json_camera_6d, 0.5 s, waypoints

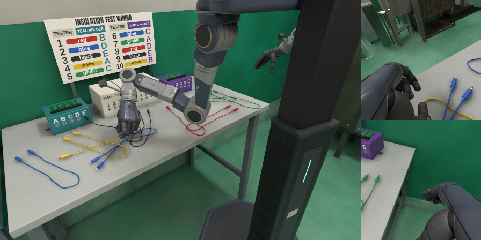R 479 -296 1245, -33 90 30, -46 -43 78, 96, tips 15 -12 123, 21 106 124, 4 106 125, -13 107 122, -28 104 102. L -230 62 820, -30 92 26, -44 -37 82, 12, tips 17 -28 106, 18 -66 107, 6 -44 74, -10 -40 66, -22 -39 60. Base. Camera 532, -3 -87 -50
{"right": {"position": [0.479, -0.296, 1.245], "rotation": [-0.823, -0.116, -0.556, -0.464, -0.427, 0.776], "gripper": 0.096, "thumb": [0.015, -0.012, 0.123], "index": [0.021, 0.106, 0.124], "middle": [0.004, 0.106, 0.125], "ring": [-0.013, 0.107, 0.122], "little": [-0.028, 0.104, 0.102]}, "left": {"position": [-0.230, 0.062, 0.820], "rotation": [-0.845, -0.135, -0.518, -0.440, -0.374, 0.816], "gripper": 0.012, "thumb": [0.017, -0.028, 0.106], "index": [0.018, -0.066, 0.107], "middle": [0.006, -0.044, 0.074], "ring": [-0.010, -0.040, 0.066], "little": [-0.022, -0.039, 0.060]}, "base": [0.000, 0.000, 0.000]}

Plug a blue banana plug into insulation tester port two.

{"right": {"position": [0.479, -0.296, 1.245], "rotation": [-0.823, -0.116, -0.556, -0.464, -0.427, 0.776], "gripper": 0.096, "thumb": [0.015, -0.012, 0.123], "index": [0.021, 0.106, 0.124], "middle": [0.004, 0.106, 0.125], "ring": [-0.013, 0.107, 0.122], "little": [-0.028, 0.104, 0.102]}, "left": {"position": [-0.293, 0.099, 0.811], "rotation": [-0.639, 0.000, -0.769, -0.733, -0.303, 0.609], "gripper": 0.012, "thumb": [0.017, -0.028, 0.106], "index": [0.017, -0.066, 0.107], "middle": [0.006, -0.044, 0.074], "ring": [-0.010, -0.040, 0.066], "little": [-0.022, -0.040, 0.059]}, "base": [0.000, 0.000, 0.000]}
